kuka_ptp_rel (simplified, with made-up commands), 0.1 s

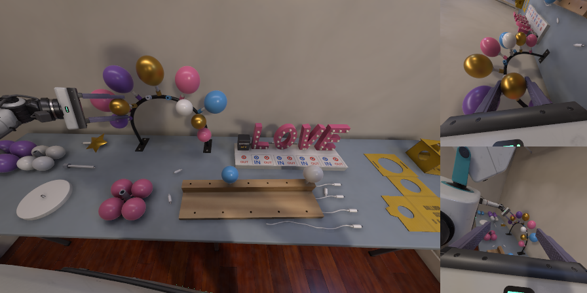R joints 7 41 64 142 -43 85 -20, 241 -209 511, 40 92 -7, 90 -37 25, 128. L joints 49 72 -46 59 -30 64 -154, 594 465 305, 67 -69 -28, -43 -5 -90, 63. Torso joints 388. Base. Head 9 45. Camera 150 13 599, 70 11 -71, 16 -99 0

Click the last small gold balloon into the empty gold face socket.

L: PTP_REL {A1 0.16, A2 -0.29, A3 -0.02, A4 -0.43, A5 -0.18, A6 0.17, A7 -0.08}
L: GRIP(56.0)
